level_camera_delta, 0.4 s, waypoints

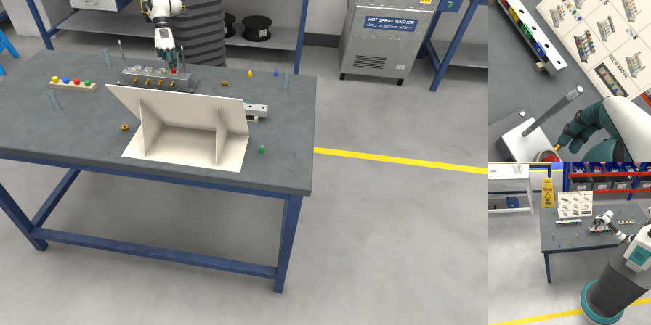R -296 701 1278, -1 100 4, 24 4 -97, 22, tips 15 28 125, 23 64 126, 6 65 126, -10 42 56, -22 42 51. Base. Camera 1663, 1 71 70, 100 -1 0

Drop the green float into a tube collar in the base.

R457423465500529500501t500500500i500501500m500500500r500498507l500497507 B500500500
